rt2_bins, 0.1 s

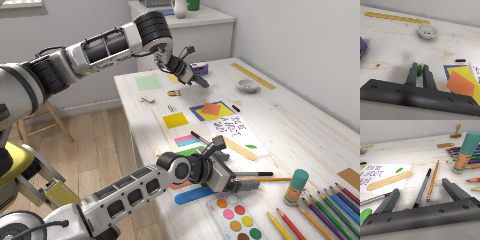R 574 285 20, 59 67 -45, 78 -62 9, 110. L 337 688 41, 68 45 -58, 56 -83 1, 15. Camera 607 -163 488, -34 74 -58, 91 41 -1

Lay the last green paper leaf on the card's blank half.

0 128 128 128 128 128 128 0 138 116 129 128 128 122 221
